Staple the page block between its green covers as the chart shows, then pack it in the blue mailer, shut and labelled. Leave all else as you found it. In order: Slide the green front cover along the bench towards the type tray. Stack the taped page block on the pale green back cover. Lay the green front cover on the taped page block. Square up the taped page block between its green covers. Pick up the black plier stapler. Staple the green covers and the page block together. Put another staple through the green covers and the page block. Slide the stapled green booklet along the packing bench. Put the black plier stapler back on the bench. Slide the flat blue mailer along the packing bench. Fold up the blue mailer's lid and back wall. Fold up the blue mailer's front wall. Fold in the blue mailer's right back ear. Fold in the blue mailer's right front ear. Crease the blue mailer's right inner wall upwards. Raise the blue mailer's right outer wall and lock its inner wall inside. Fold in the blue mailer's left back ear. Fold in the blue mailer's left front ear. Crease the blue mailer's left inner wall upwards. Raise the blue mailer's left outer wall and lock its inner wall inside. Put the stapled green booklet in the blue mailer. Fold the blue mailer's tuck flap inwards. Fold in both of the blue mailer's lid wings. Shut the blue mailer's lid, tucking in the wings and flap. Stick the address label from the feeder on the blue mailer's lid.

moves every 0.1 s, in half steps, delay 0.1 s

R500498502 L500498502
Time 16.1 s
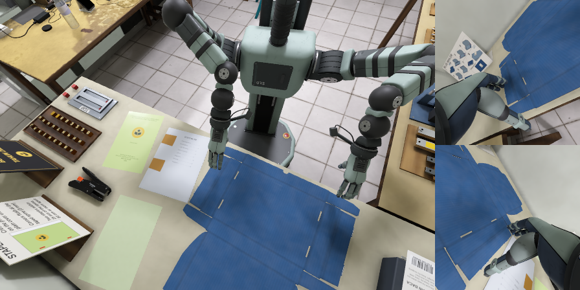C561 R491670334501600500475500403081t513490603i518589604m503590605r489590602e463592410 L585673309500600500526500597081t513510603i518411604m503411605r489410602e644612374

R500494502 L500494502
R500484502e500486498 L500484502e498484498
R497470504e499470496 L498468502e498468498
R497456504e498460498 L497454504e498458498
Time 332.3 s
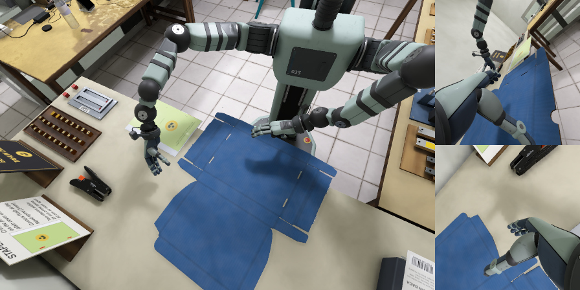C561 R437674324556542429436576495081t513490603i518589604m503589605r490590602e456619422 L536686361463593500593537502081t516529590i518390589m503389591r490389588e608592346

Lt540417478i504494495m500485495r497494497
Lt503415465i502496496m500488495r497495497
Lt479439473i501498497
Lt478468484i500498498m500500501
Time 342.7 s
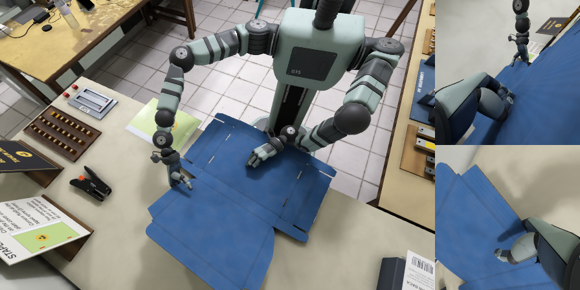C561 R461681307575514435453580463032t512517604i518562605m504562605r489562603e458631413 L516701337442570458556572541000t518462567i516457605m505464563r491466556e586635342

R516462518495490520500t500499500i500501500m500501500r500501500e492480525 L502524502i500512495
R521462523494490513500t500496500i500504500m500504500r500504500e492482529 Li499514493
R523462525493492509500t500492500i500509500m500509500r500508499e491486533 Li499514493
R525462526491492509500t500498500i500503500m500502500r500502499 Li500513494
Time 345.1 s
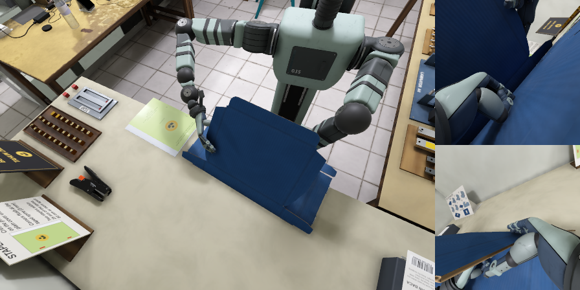C561 R488672353588526459453525415081t512488603i518589604m504590606r494595601e457639463 L516701337442570458556572541000t517463568i514459605m505464563r491466556e587635342

R507542509491494505500t501502501r494493502 Li502511495
R505542507487494506500r493493502 Lt501504501
R505542507485492506500t501502501r493493502 Li503512495
R503540507485492506500r492493501 Li502511495
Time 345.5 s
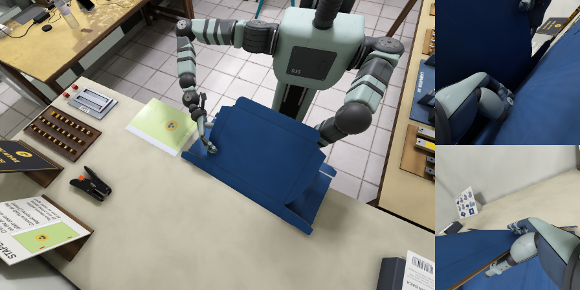C561 R489679355588526461457512411081t512489603i518589604m504590606r494591602e457639463 L516701337442570458556572541000t518463568i514458605m505464563r491466556e587635341

R503532507493496503500t501502501
Rr491495501 Li502512495
Rr490495502 Li502511495
Rt500499500 Lt500504501i502514494
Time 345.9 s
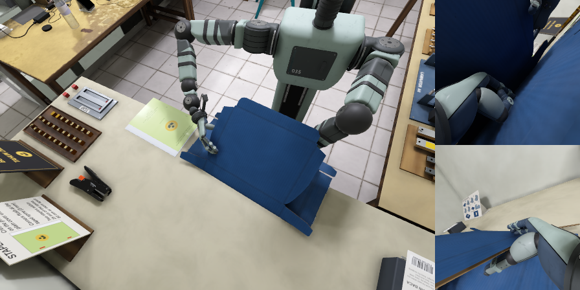C561 R489681355588525460459501409081t513491604i518589604m504590605r494590601e456639461 L516701337442570458556572542000t518463568i518458605m505464563r491466556e587635341

R502516502r489494503
R500506498519502493500 Li501515493
R501492494528504488500r488494502
R501484492532506488500r489494502
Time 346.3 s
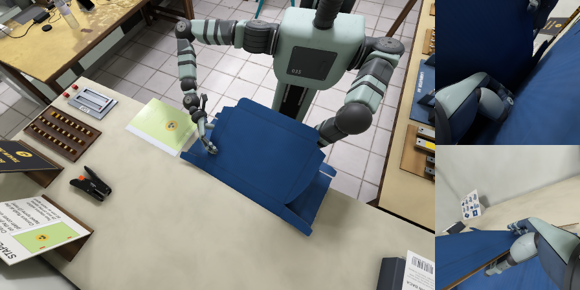C561 R489680355588525461458507410081t512490603i518589604m504590605r492590602e456639461 L516701337442570458556572541000t518463568i514459605m505464563r491466556e587635341

R501478492532508488500r489494502
R500464488528510488500
R497450479526514488500
R491452466524514487500 Li504514493
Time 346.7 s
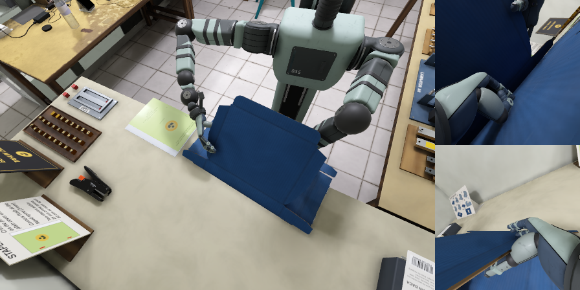C561 R488673353588525460454525415081t511489603i518589604m504590605r485591602e457639463 L516701338442570458556572541000t517464568i514460604m505464563r491466556e586635342

R486460456522514489500t503500500r496492501
R483462449521514491500r498493501
R481466447521516491500r500494501 Lt501502500i504513494
R477480448520514491500r502495501
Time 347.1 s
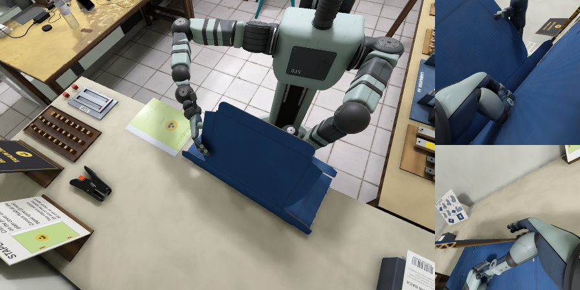C561 R484664344586523455449540424081t514489603i518589604m504590605r481588603e455635456 L516700337441570458556572541000t517464568i514460604m505464563r491466556e586635342

R471492445518514488500r503497501
R469498445516514488500t499500500r503499500 Li504514493
R471500447516514490500r503501500 Lt501501500
R471506449514514490500r502502499e499486449
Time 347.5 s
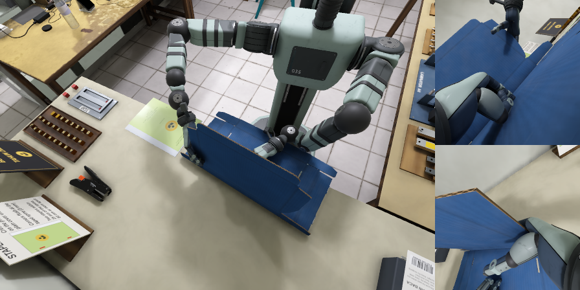C561 R478662333583522449446553434081t514489603i518589604m504590605r484584603e453629445 L516700337441570458556572541000t518464568i514461604m505464563r491466556e586635342

R474514452514512490500t499500500r502503499e501490448
R476518456514512490500r504504499e503492450
R473516460512512490500
R465522479509510491500r503503500 Lt501500500
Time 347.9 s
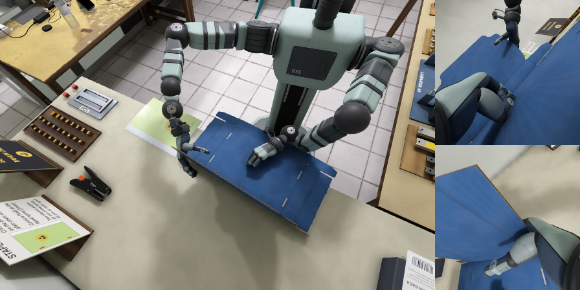C561 R472665323580521444446564445081t513489603i518589604m504590605r488588602e453626434 L516700337441570458556572541000t518464568i514460604m505464563r491466556e586635342

R454524500509508493500
R448526513509508493500
R452524513507506495500
R471516508505504497500
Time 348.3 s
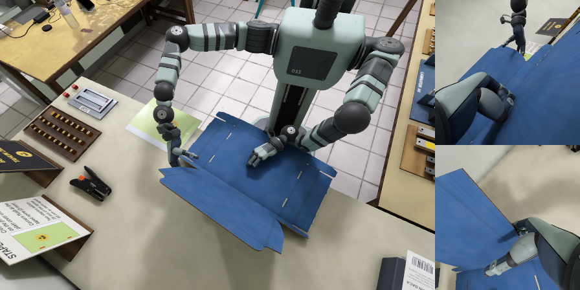C561 R462670322578520441447570453081t513489603i518589604m504590605r490591602e454626431 L516701337441570458556572541000t518463568i514460604m505464563r491466556e586635342

R490506501
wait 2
Lt501500500
hold
R500502498
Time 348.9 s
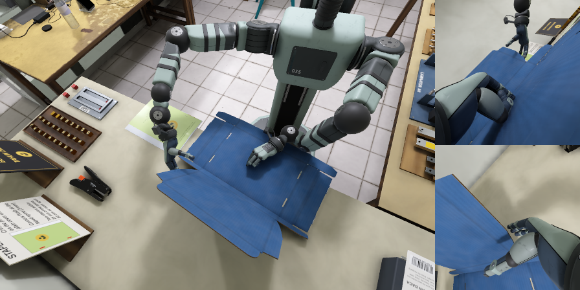C561 R459671323578520440447571454081t513489603i518589604m504590605r490591602e454627430 L516701338441570458556572541000t518463568i514460604m505464563r491466556e586635342

R501502496
Lt501499500
hold
Li504514493
hold
R502504502499494504500 Li504514494
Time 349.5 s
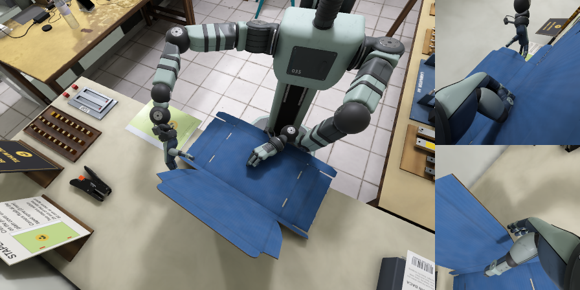C561 R459671323578520441447571454081t513489603i518589604m504590605r490591602e454627430 L516701338441570458556572541000t518463567i514460604m505464563r491466556e586635342

R505510507501482510500
R509514509504472515500 Li504514493
R511514510504468517500 Lt500501500i504513494
R513514510504470517500
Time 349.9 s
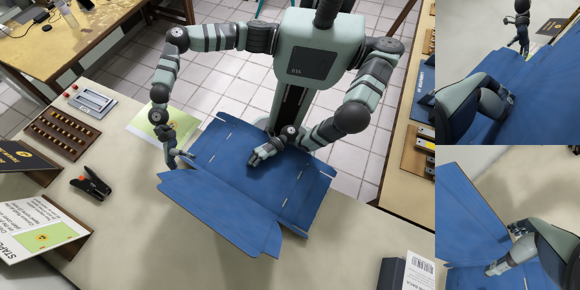C561 R461674325584527453449568447081t513489603i518589604m504590605r490591602e454625427 L516701338441570458556572541000t518462567i514460605m505464563r491466556e586635342

R512514512504470517500 Li504514493
R510514512504470517500
R513514510504470517500
R521516507502476512500 Li504514494
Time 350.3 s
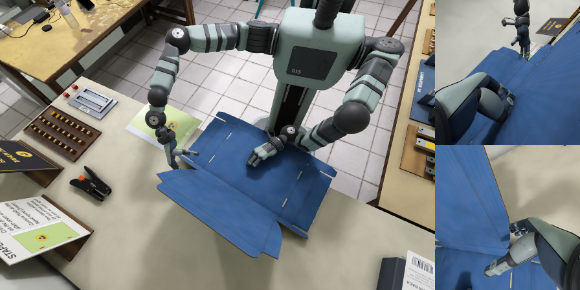C561 R463677328588537470452563439081t513489603i518589604m504590605r490591602e455623423 L516701338442570458556572541000t518463567i514460604m505464563r491466556e586635342

R532522502501488506500
R540526500 Li504514493
R544526500 Li503513494
R534520501
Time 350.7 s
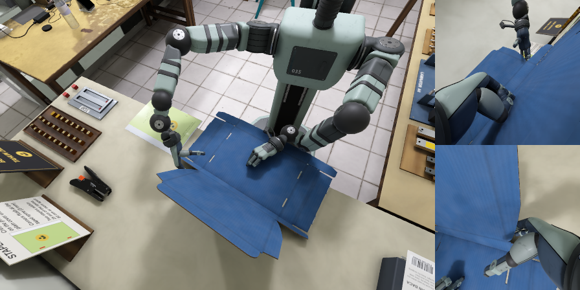C561 R470682329588543480456561434081t513489603i518589604m504590605r490591602e456623421 L516701338442569458556572541000t518463567i514460604m505464563r491466556e586635342

R518508499
hold
R502500498 Lt501501501
hold
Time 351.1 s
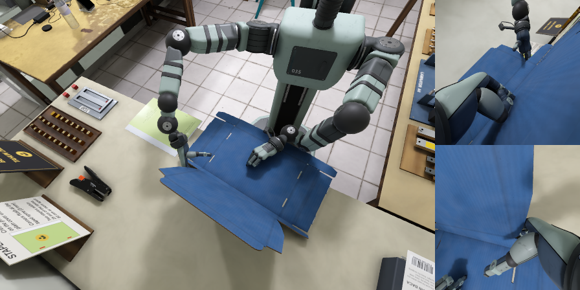C561 R473684329588543480456561434081t513489603i518589604m504590605r490591602e456623421 L516701338442570458556572541000t518463567i514460605m505464563r491466556e586635342

R505500505493500505500
R512500516482500514500
R517498525473500518500
R518498527471498520500
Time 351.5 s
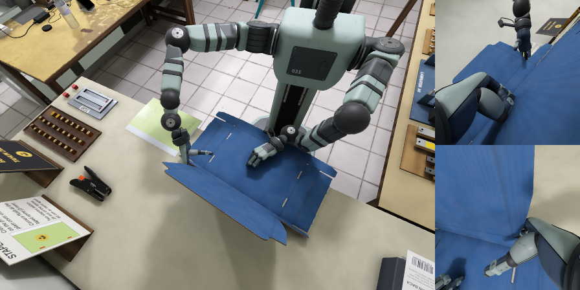C561 R475684331585547476452552429081t513489603i518589604m504590605r490591602e455624425 L516701338442570458556572541000t518463568i514460605m505464563r491466556e586635342

R519500523473500518500
R517502521475500517500
R517504521475500517500i499500500
R516506518475500517500
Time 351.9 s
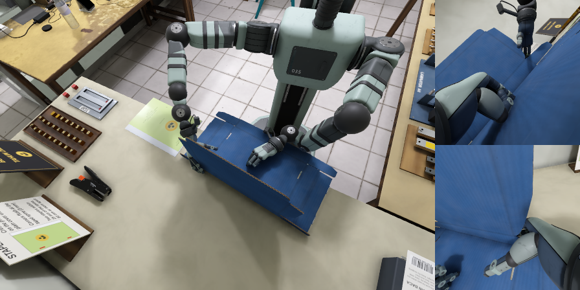C561 R478684336579552466446530421081t513489603i518589604m504590605r490591602e453627438 L516701338442570458556572541000t518463568i514460605m505464563r491466556e586635342

R516506518478500515500
R514508518482500512500
R514508518482500512500
R514508518482500512500i501500500 Lt500501500
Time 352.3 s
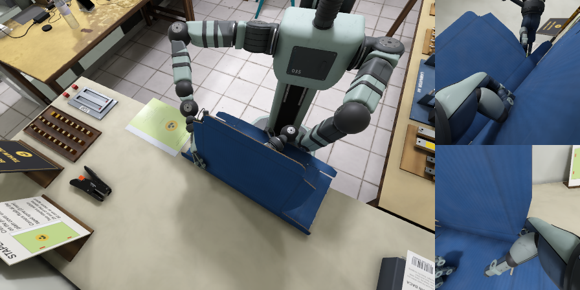C561 R481686340573554458444511418081t513489603i517589604m504590605r490591602e453632446 L516701338442570458556572541000t518463568i514460605m505464563r491466556e586635342

R514510518484500512500
R514512516484500512500
R514516516482500512500
R512516516482500512500r500499500
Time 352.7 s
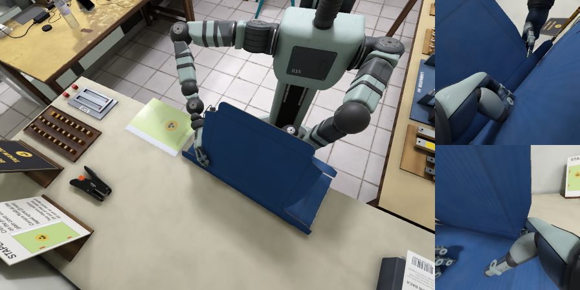C561 R483688343568554451444495417081t513489603i518589604m504590605r490591602e454635451 L516701338442570458556572541000t518463567i514460605m505464563r491466556e586635342

R514520516482498514500
R516528518478498515500r499497500
R514526518480500513500m500499500r499496501
R509516511r499494502 Lt501500500
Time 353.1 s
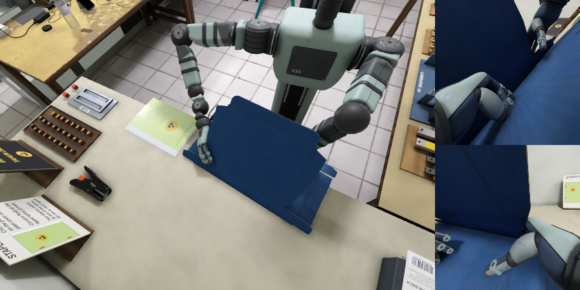C561 R485692347562553442446476419081t513489603i518588605m504592605r490595600e454637451 L516701338442570458556572541000t518463567i514460605m505464563r491466556e586635342

Rr499492502
Rm500497500r499491503
Rr499490503
R500500498507500495500m499497500r499489503
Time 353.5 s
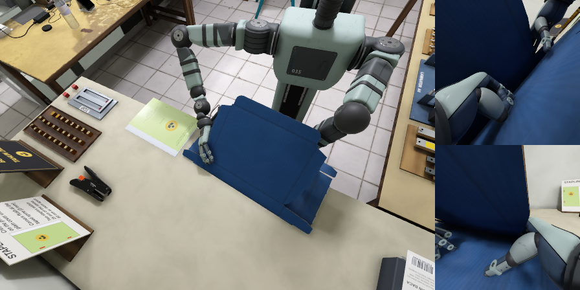C561 R486693347561552441446473420081t512489603i518588605m504591605r490595600e454638450 L516701338442570458556572541000t518463567i514460605m505464563r491466556e586635342

R495490489516500490500r499489503 Lt500501500
R490484484522500485500r499489503
R488480482525500483500r500490503
R489482480525500483500m501501500
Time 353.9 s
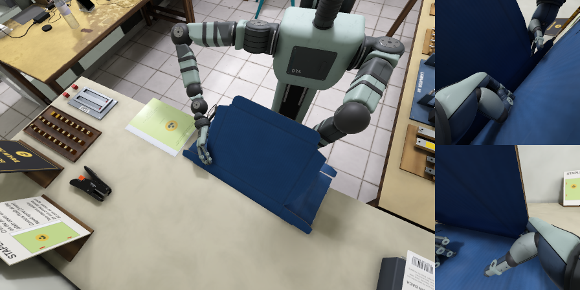C561 R484690345565553446445485418081t513489603i518588605m503588605r489589602e454637452 L516701338442570458556572541000t518463567i514460605m505464563r491466556e586635342

R487484478524500485500
R487486478524500485500r500495501
R485486476524502485500r500497501
R485490476525500483500r500498500 Lt501501501
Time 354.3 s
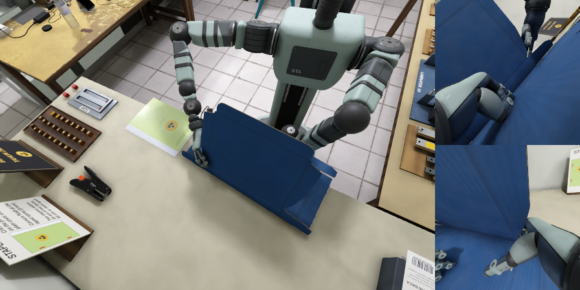C561 R481686341572554456444506417081t513489603i518588605m504589605r490585603e453634449 L516701338442570458556572541000t518463567i514460605m505464563r491466556e586635342

R485492476525500483500r499500500e497486463
R485494476527500482500e500484456
R483496475527500482500r500504499
R472486484522500487500r501505499
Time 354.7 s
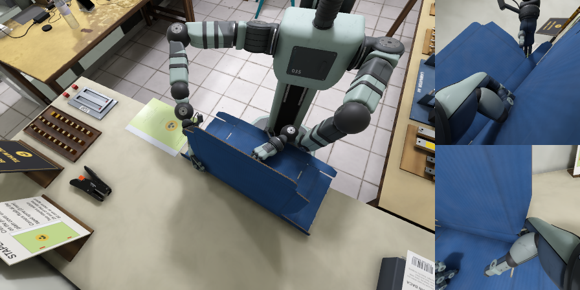C561 R478685336579552466447529421081t513489603i518588605m504589605r489585603e453630441 L516701338442570458556572541000t518463568i514460605m505464563r491466556e586635342

R451474503
R435466517502502498500
R430466522
R430466520
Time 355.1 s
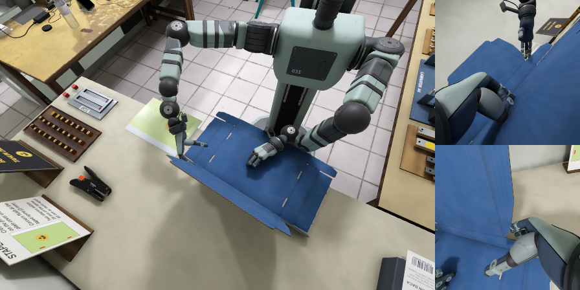C561 R467679338581550469448537423081t513489603i518588605m504589605r490590603e453627439 L516701338442570458556572541000t518463568i514460605m505464563r491466556e586635342

R431466518
R447474515 Lt500501500
R477488507
hold
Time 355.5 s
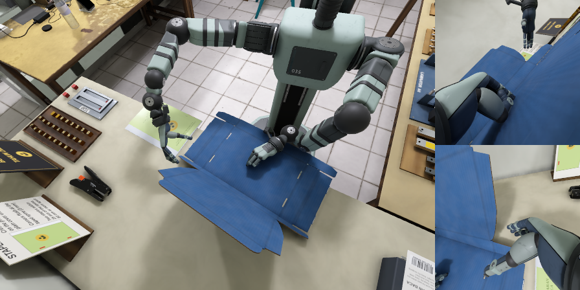C561 R455673342581550469448537423081t513489603i518588605m504589605r490590603e453625441 L516701338442570458556572541000t518463568i514460605m505464563r491466556e586635342

hold
hold
hold
hold
hold
hold
hold
Lt501501500
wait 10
Lt500501501
hold
hold
hold
hold
hold
hold
hold
Lt501501500
hold
R502502498
R517510482507500495500
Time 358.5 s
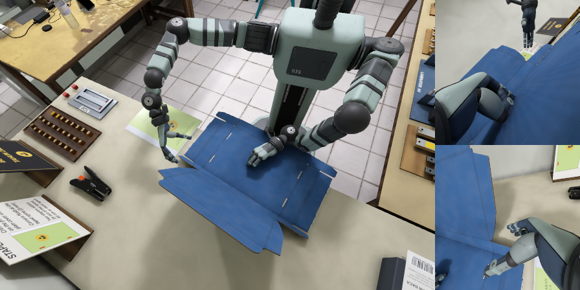C561 R455673342581550469448537423081t513489603i518588605m504589605r490590603e453625441 L516701338442570458556572541000t518463568i514460605m505464563r491466556e586635342

R536518463516500490500
R549524450520500489500
R551526451520500487500
R549526467514500490500
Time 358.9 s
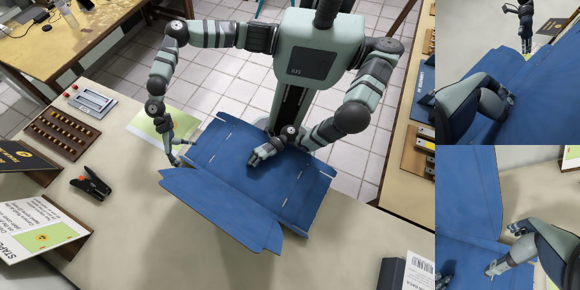C561 R462677334584548475451549428081t513489603i518588605m504589605r490590603e455622429 L516701337442570458556572541000t518463567i514460605m505464563r491466556e586635342

R544526486
R543526496
R542526500
R535518507491500507500
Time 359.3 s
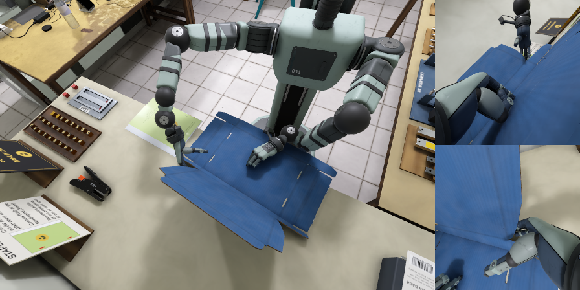C561 R472682331586546477453554430081t513489603i518588605m504589605r490590603e455624426 L516701338442570458556572541000t518463567i514460605m505464563r491466556e586635342

R526510518478500515500
R519502525471500520500
R518500527471500520500i500502499
R519502523475500517500
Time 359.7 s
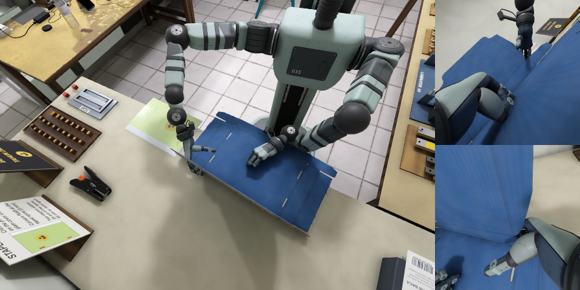C561 R476684334582550471448539424081t513489603i518588605m504589605r490590603e453627434 L516701338442570458556572541000t518463567i514460605m505464563r491466556e586635342

R516504518480500513500
R514504518482500514500i500503499 Lt500501501
R514504518482500514500
R514506518482500512500i500503499
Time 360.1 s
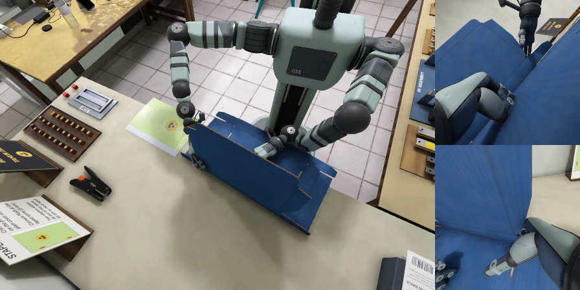C561 R479685338575553462445520419081t513489603i518588605m504589605r490590603e453631444 L516701338442570458556572541000t518463567i514460605m505464563r491466556e586635342

R514508516482500512500 Lt500501500
R514510516482500512500
R514510518482500512500
R514514518484500512500i500499500
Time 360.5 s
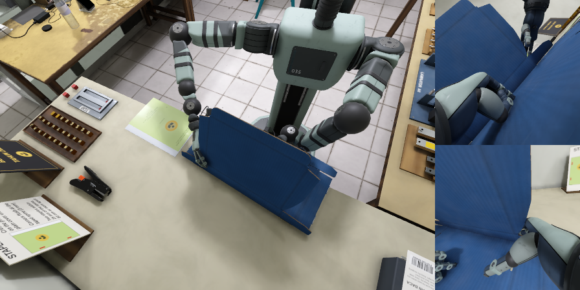C561 R482686342570554454444504417081t513489603i518591603m504589605r490590602e453634450 L516701338442570458556572541000t518463568i514460605m505464563r491466556e586635342

R514516516484500512500
R512518516484500512500i500499500
R514518516482500512500r499496501
R514524516480500511500i500499501m499499501r499495501
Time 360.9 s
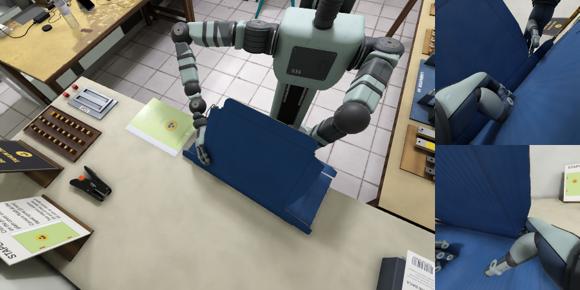C561 R484689345565554447444488418081t513489603i518590604m504591605r490594601e454637453 L516701338442570458556572541000t518463567i514460605m505464563r491466556e586635342

R516530518478498515500r499494501
R514532518480500515500r499492502
R510530516484500512500m500497500r499491503
R509524511491500507500m500496501r499489504
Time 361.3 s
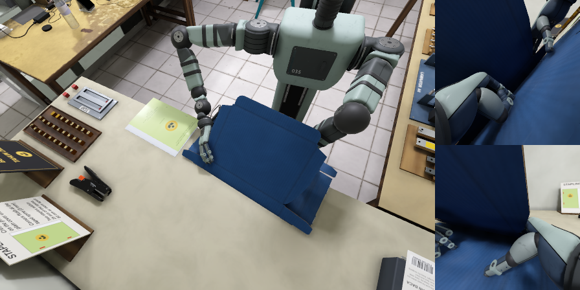C561 R486693348560551438447468422081t512489603i518589604m503593605r490596600e454639449 L516701338442570458556572541000t518463567i514460605m505464563r491466556e586635342

Rm500495501r499487504
Rt494499500m500494501r499486504
R507518507t492499499m500493501r499485504
Rt491498499m500493501r499484505
